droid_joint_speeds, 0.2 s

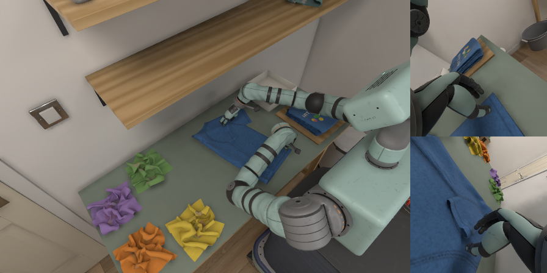R joints 69 21 -42 51 97 -69 -46, 645 -30 824, 26 -1 -97, 6 100 0, 32, tips 12 17 104, 18 61 105, 3 61 105. L joints 54 11 -59 103 67 -84 30, 352 -140 818, 0 0 -100, -20 98 0, 26, tips 13 -20 105, 18 -58 106, 3 -58 105. Torso joints 218. Base. Camera 53 510 1720, 52 -34 -78, -62 -78 -7

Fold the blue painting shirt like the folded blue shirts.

[-0.01, -0.01, 0.00, -0.01, -0.02, 0.02, -0.01, 0.60, 0.000, 0.000, 0.000, 0.000, 0.000, 0.000, 0.000, 0.000, 0.000, 0.00, 0.00, 0.00, 0.00, 0.00, 0.00, 0.00, 0.68, 0.000, 0.000, 0.000, 0.000, 0.000, 0.000, 0.000, 0.000, 0.000, 0.000, 0.000, 0.000, 0.00]
